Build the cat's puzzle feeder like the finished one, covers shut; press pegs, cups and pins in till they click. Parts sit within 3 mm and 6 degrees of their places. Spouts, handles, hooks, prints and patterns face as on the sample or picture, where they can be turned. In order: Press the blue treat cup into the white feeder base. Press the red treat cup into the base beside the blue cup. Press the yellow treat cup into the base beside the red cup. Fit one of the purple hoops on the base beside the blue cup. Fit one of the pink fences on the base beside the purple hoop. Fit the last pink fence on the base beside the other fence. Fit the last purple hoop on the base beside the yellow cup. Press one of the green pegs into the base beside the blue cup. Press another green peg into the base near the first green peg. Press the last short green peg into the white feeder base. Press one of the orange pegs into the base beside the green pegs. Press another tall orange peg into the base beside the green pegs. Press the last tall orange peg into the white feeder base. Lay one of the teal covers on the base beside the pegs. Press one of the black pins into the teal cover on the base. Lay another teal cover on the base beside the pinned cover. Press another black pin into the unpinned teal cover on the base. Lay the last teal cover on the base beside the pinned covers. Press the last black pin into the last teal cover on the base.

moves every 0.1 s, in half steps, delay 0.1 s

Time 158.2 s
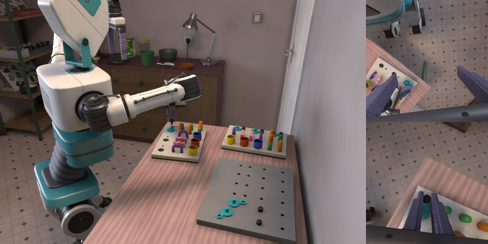C527 R487673598496589545600500508016e506591497 L426588598500600500444500583128e360547622

hold
hold
R503506503
R504514506
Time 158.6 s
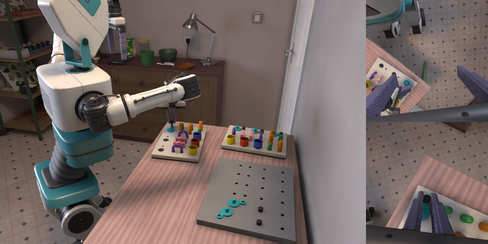C527 R487675598497589545600500508016e506591498 L426588598500600500444500583128e360547622

R503516503
R501512498
R499506493
R498504488
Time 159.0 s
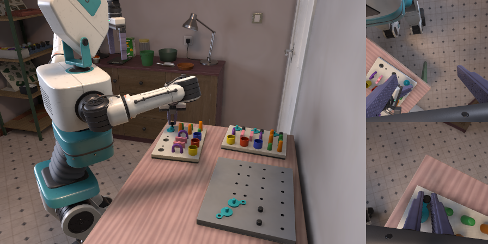C527 R488677598497589546600500508016e505592498 L426588598500600500444500583128e360547622

hold
hold
hold
hold
R500508500
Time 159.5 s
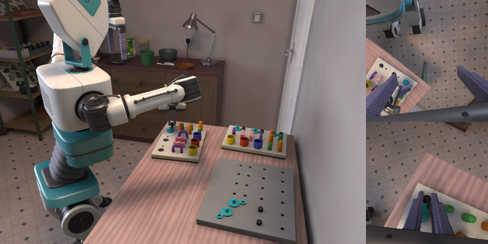C527 R487677597497589545600500508016e506592497 L426588598500600500444500583128e360547622

R500516500
hold
R501510498
hold
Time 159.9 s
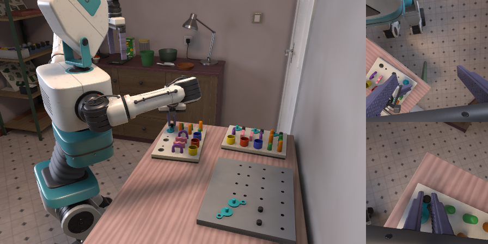C527 R487679597497589546600500508016e506593498 L426588598500600500444500583128e360547622

hold
R501506498500500500510
hold
hold
hold
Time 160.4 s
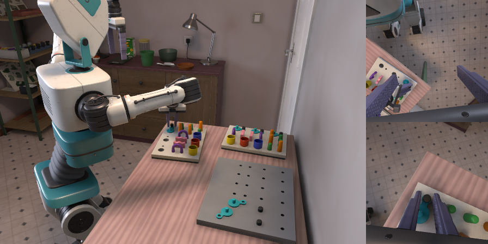C527 R487679597496589546600500508026e506593497 L426588598500600500444500583128e360547622

R500498500494500500500
R500496500487500499500
R502494501479500498500
R501492498467500497500
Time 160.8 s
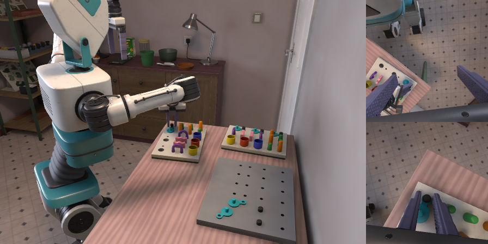C527 R488679597497592540600500508026e505593500 L426588598500600500444500583128e360547622

R500490496458500496500
R500488496457500495500
R500490496462500497500
R499492497473500498500
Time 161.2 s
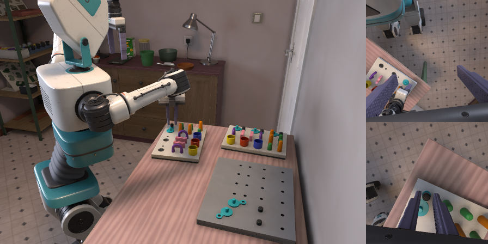C527 R488677596499599511600500508026e496592514 L426588598500600500444500583128e360547622

R501496498484500498474
R501498498
hold
hold
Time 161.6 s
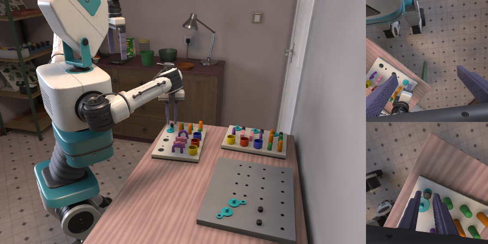C527 R487676596500600500600500508026e490593522 L426588598500600500444500583128e360547622

hold
hold
R500506500
R500518500
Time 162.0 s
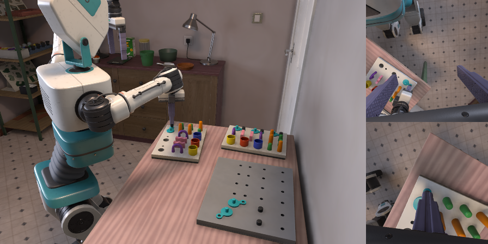C527 R487676596500600500600500508000e490593522 L426588598500600500444500583128e360547622

R501528498
R499534497497500501500
R500544496
R499548493
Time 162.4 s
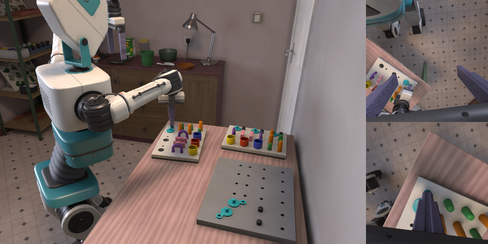C527 R487679596500600500600500508000e489595523 L426588597500600500444500583128e360547622

R499552493495498502500
R499554493
hold
hold
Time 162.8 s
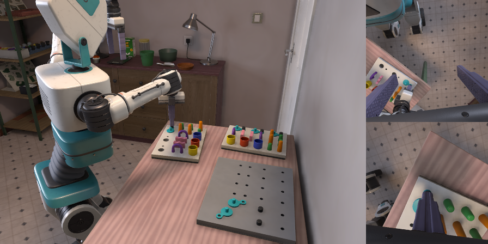C527 R487679596500600500600500508000e489595523 L425588597500600500444500583128e360547622

R500524496500500500500
R500496500
R501474498497500501500
R500454494497500501500
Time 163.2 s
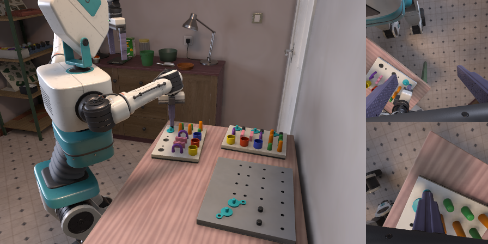C527 R488678596500600499600500508000e490595523 L426589598500600500444500583128e360547622

R505438476500504500500
R516436457502510501500
R530458432506520500500
R536486413509526499540e556460400
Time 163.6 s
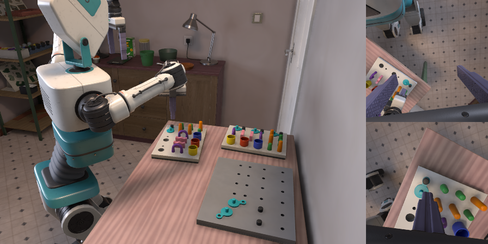C527 R490665589500600501600500503000e493587517 L426588598500600500444500583128e360547622

R539500404509528499540e550466393
R539502406509528499540
R539504406507526499540
R539504406507526499540
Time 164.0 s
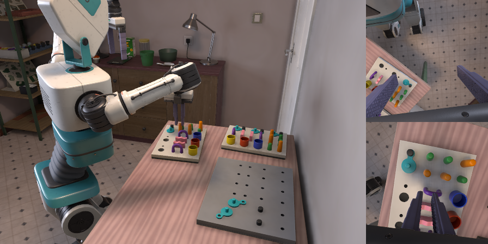C527 R499665568502600508598499481030e504579493 L426588598500600500444500583128e360547622

R539502404507528499540
R541502405508528497525
R541504406508526497500
R539504404508526497500e490504392
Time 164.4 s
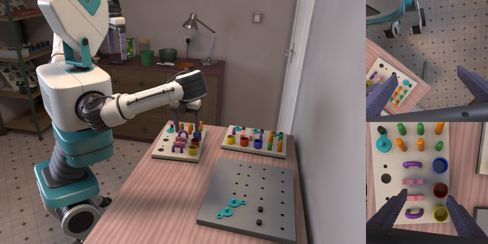C527 R508665547507599515592499461084e508578468 L426588598500600500444500583128e360547622

R541502405508528497500
R541502405506528496500
R541504405506526496500
R541504405506526496500e465546397
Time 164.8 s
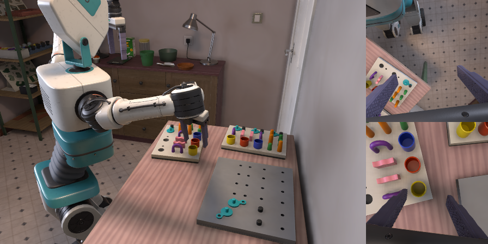C527 R517665526513597519582500443084e505581443 L426588598500600500444500583128e360547622

R542502403505528493500e457554400
R543502401505528493500e447552407
R542504403505528493500
R542504403505528493500
